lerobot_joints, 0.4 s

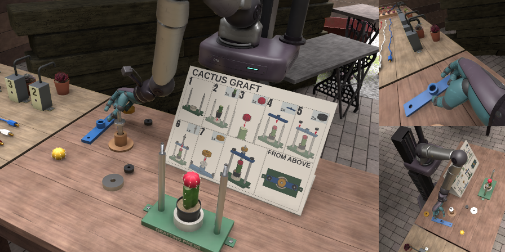R joints 10 69 -21 122 58 -40 80, 322 -333 882, 48 -47 -74, -70 -71 0, 33, tips 15 14 124, 15 80 125, 6 43 75, -10 40 66, -21 39 60. Torso joints 811. Base. Camera 1140 333 1479, -78 -35 -52, -44 90 5
{"j1.pos": 9.7, "j2.pos": 69.2, "j3.pos": -20.8, "j4.pos": 121.8, "j5.pos": 57.6, "j6.pos": -39.7, "j7.pos": 79.7, "grip.pos": 34, "thumb_x.pos": 14.8, "thumb_y.pos": 13.8, "thumb_z.pos": 124.5, "index_x.pos": 15.0, "index_y.pos": 80.2, "index_z.pos": 125.4, "middle_x.pos": 6.3, "middle_y.pos": 43.3, "middle_z.pos": 74.5, "ring_x.pos": -10.0, "ring_y.pos": 40.0, "ring_z.pos": 66.2, "little_x.pos": -21.5, "little_y.pos": 39.4, "little_z.pos": 59.6, "t1.pos": 810.9, "forward.pos": 0.0, "left.pos": 0.0, "turn_left.pos": 0.0}

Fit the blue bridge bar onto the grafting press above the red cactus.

{"j1.pos": 11.4, "j2.pos": 75.1, "j3.pos": -20.5, "j4.pos": 114.1, "j5.pos": 59.5, "j6.pos": -38.5, "j7.pos": 77.9, "grip.pos": 34, "thumb_x.pos": 14.8, "thumb_y.pos": 13.2, "thumb_z.pos": 124.5, "index_x.pos": 15.0, "index_y.pos": 80.4, "index_z.pos": 125.4, "middle_x.pos": 5.7, "middle_y.pos": 43.3, "middle_z.pos": 74.2, "ring_x.pos": -10.0, "ring_y.pos": 40.0, "ring_z.pos": 66.5, "little_x.pos": -20.9, "little_y.pos": 39.2, "little_z.pos": 59.0, "t1.pos": 810.9, "forward.pos": 0.0, "left.pos": -0.1, "turn_left.pos": 0.0}
